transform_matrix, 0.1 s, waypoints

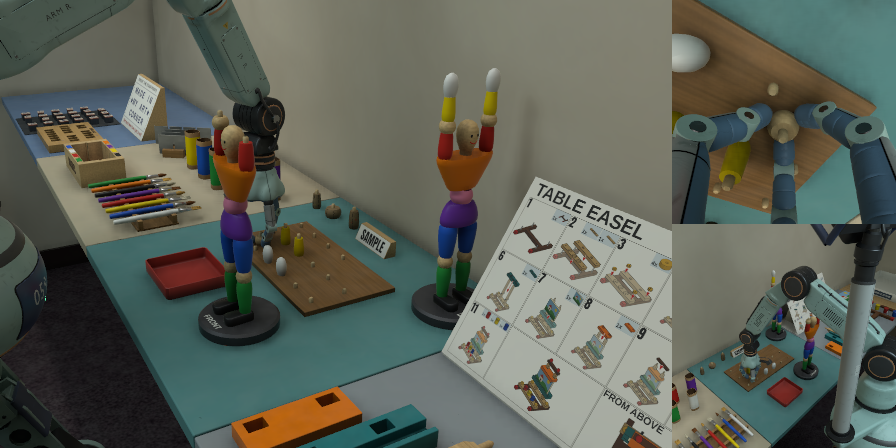R 435 277 25, -1 0 -100, -30 95 0, 21, tips 0 -19 147, 15 9 147, -16 9 147. Base. Camera 318 -963 593, 20 90 -40, 98 -20 2
matrix: -0.953 -0.304 -0.007 0.435 -0.304 0.953 -0.004 0.277 0.008 -0.002 -1.000 0.025; gripper: 0.021; thumb: 0.000 -0.019 0.147; index: 0.015 0.009 0.147; middle: -0.016 0.009 0.147
base: 0.000 0.000 0.000

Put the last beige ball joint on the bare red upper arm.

matrix: -0.953 -0.304 -0.007 0.435 -0.304 0.953 -0.005 0.277 0.008 -0.002 -1.000 0.026; gripper: 0.006; thumb: 0.000 -0.017 0.145; index: 0.012 0.007 0.145; middle: -0.011 0.007 0.146
base: 0.000 0.001 0.000
